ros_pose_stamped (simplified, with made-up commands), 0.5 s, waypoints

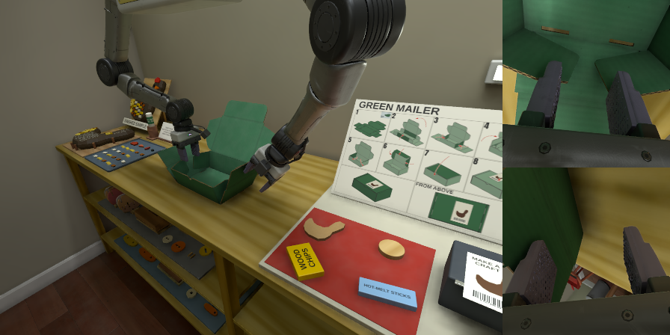R 0 -209 93, -1 63 -78, -9 -78 -62, 64. L 42 128 85, 0 -3 -100, -99 12 0, 44. Base. Camera -560 -604 478, 72 53 -45, 56 -82 -7
right_pose: {position: {x: 0.0003, y: -0.2092, z: 0.0929}, orientation: {x: -0.942, y: 0.040, z: 0.017, w: 0.332}}
right_gripper: {position: 0.0644}
left_pose: {position: {x: 0.0419, y: 0.1284, z: 0.0855}, orientation: {x: 0.663, y: -0.748, z: 0.010, w: 0.010}}
left_gripper: {position: 0.0443}
base: {forward: 0.0000, left: 0.0000, turn_left: 0.000}

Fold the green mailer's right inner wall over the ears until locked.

right_pose: {position: {x: 0.0028, y: -0.1846, z: 0.0894}, orientation: {x: -0.947, y: 0.056, z: -0.017, w: 0.316}}
right_gripper: {position: 0.0857}
left_pose: {position: {x: 0.0402, y: 0.1218, z: 0.0722}, orientation: {x: 0.663, y: -0.748, z: 0.013, w: 0.013}}
left_gripper: {position: 0.0198}
base: {forward: -0.0001, left: 0.0000, turn_left: 0.000}
